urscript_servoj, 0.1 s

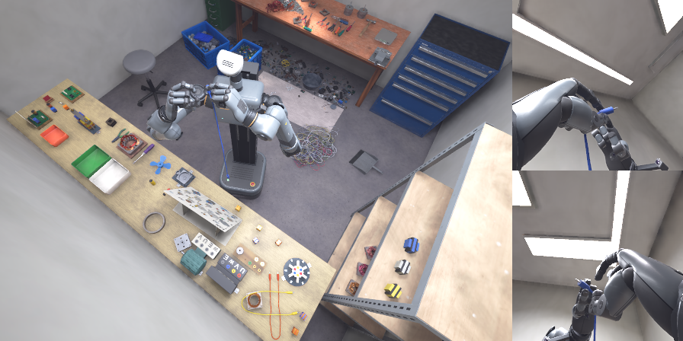R joints 74 46 -23 96 13 25 109, 446 -32 898, -18 97 15, 12 -13 98, 9, tips 17 28 108, 25 63 109, 6 44 65, -13 42 58. L joints 86 42 -4 86 137 -46 -21, 444 12 911, -14 -98 -15, 6 15 -99, 0, tips 26 -40 123, 25 -64 125, 6 -40 65, -13 -37 59. Torso joints 731. Base. Camera 981 244 1517, -43 -5 -90, -17 99 2
servoj([1.2915, 0.8060, -0.3954, 1.6668, 0.2213, 0.4308, 1.9014]) # right
rq_move(231) # right
set_thumb([0.017, 0.028, 0.108]) # right
set_index([0.025, 0.063, 0.109]) # right
set_middle([0.006, 0.044, 0.065]) # right
set_ring([-0.013, 0.042, 0.058]) # right
servoj([1.4984, 0.7408, -0.0757, 1.5038, 2.3932, -0.7954, -0.3584]) # left
rq_move(255) # left
set_thumb([0.026, -0.040, 0.123]) # left
set_index([0.025, -0.064, 0.125]) # left
set_middle([0.006, -0.040, 0.065]) # left
set_ring([-0.013, -0.037, 0.059]) # left
set_torso([0.731])
set_base([0.000, 0.000, 0.0000])

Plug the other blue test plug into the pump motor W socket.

servoj([1.2570, 0.8888, -0.4386, 1.5994, 0.2116, 0.6496, 1.8646]) # right
rq_move(178) # right
set_thumb([0.017, 0.015, 0.109]) # right
set_index([0.026, 0.078, 0.110]) # right
set_middle([0.006, 0.044, 0.071]) # right
set_ring([-0.013, 0.040, 0.064]) # right
servoj([1.4996, 0.7408, -0.0754, 1.5017, 2.3930, -0.7963, -0.3579]) # left
set_thumb([0.027, -0.061, 0.115]) # left
set_index([0.024, -0.047, 0.119]) # left
set_middle([0.006, -0.039, 0.065]) # left
set_ring([-0.013, -0.037, 0.060]) # left
set_base([0.000, 0.000, -0.0001])
